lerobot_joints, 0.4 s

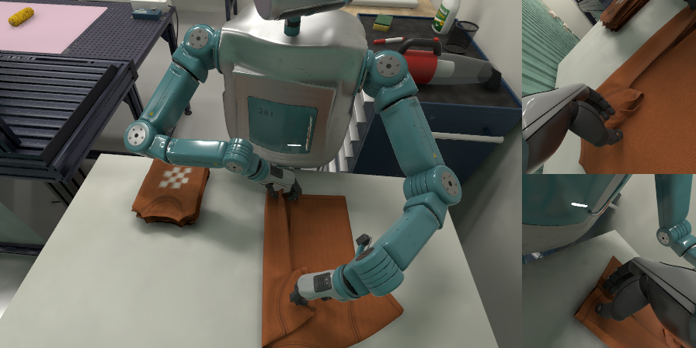R joints 63 25 -80 122 69 -59 -16, 290 50 28, -3 10 -99, -24 96 11, 30, tips 15 24 124, 21 69 125, 4 69 125. L joints 65 35 -52 79 80 -77 -44, 561 187 30, -3 12 -99, -24 96 12, 32, tips 15 -24 124, 21 -70 126, 4 -70 126. Torso joints 243. Base. Camera 814 117 751, -62 -16 -77, -27 96 1
{"right_j1.pos": 63.1, "right_j2.pos": 25.1, "right_j3.pos": -79.8, "right_j4.pos": 122.0, "right_j5.pos": 68.6, "right_j6.pos": -59.4, "right_j7.pos": -15.7, "right_grip.pos": 31, "right_thumb_x.pos": 15.0, "right_thumb_y.pos": 24.2, "right_thumb_z.pos": 124.1, "right_index_x.pos": 21.2, "right_index_y.pos": 69.1, "right_index_z.pos": 125.3, "right_middle_x.pos": 3.8, "right_middle_y.pos": 69.2, "right_middle_z.pos": 125.0, "left_j1.pos": 65.5, "left_j2.pos": 35.0, "left_j3.pos": -51.5, "left_j4.pos": 79.3, "left_j5.pos": 79.9, "left_j6.pos": -77.5, "left_j7.pos": -44.4, "left_grip.pos": 33, "left_thumb_x.pos": 15.0, "left_thumb_y.pos": -23.6, "left_thumb_z.pos": 124.4, "left_index_x.pos": 20.7, "left_index_y.pos": -70.4, "left_index_z.pos": 125.6, "left_middle_x.pos": 4.1, "left_middle_y.pos": -69.9, "left_middle_z.pos": 125.5, "t1.pos": 242.8, "forward.pos": 0.0, "left.pos": 0.0, "turn_left.pos": 0.0}

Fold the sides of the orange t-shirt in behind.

{"right_j1.pos": 62.5, "right_j2.pos": 20.8, "right_j3.pos": -80.5, "right_j4.pos": 119.9, "right_j5.pos": 66.1, "right_j6.pos": -59.4, "right_j7.pos": -13.5, "right_grip.pos": 31, "right_thumb_x.pos": 15.0, "right_thumb_y.pos": 24.3, "right_thumb_z.pos": 123.9, "right_index_x.pos": 21.2, "right_index_y.pos": 69.2, "right_index_z.pos": 125.2, "right_middle_x.pos": 3.8, "right_middle_y.pos": 69.7, "right_middle_z.pos": 125.2, "left_j1.pos": 64.2, "left_j2.pos": 38.8, "left_j3.pos": -50.2, "left_j4.pos": 81.0, "left_j5.pos": 81.4, "left_j6.pos": -78.4, "left_j7.pos": -46.4, "left_grip.pos": 33, "left_thumb_x.pos": 15.1, "left_thumb_y.pos": -22.8, "left_thumb_z.pos": 124.2, "left_index_x.pos": 20.7, "left_index_y.pos": -70.3, "left_index_z.pos": 125.7, "left_middle_x.pos": 4.0, "left_middle_y.pos": -69.7, "left_middle_z.pos": 125.5, "t1.pos": 242.8, "forward.pos": 0.0, "left.pos": 0.0, "turn_left.pos": 0.0}
